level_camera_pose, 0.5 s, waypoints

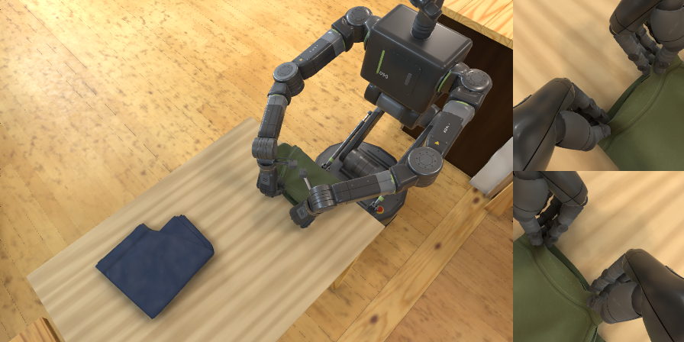R 84 1175 664, 44 84 31, -35 49 -80, 0, tips 17 38 124, 22 53 127, 3 50 126, -12 47 122, -28 49 110. L 166 1175 578, 35 83 43, 81 -50 30, 0, tips 17 -39 124, 22 -52 126, 5 -47 124, -13 -47 122, -27 -49 109. Base. Camera 1965, 0 85 53, 100 1 0
R521794416544584531465549420000t500500500i500500500m500500500r500500500l500500500 L542794394535583543581450530000t500500500i500500500m500500500r500500500l500500500 B500500500

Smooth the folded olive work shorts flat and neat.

R519794414544585530465547419000t504541475i496470485m503487492r500500499 L540794392533584542582452531000t504458475i496527486m500509495
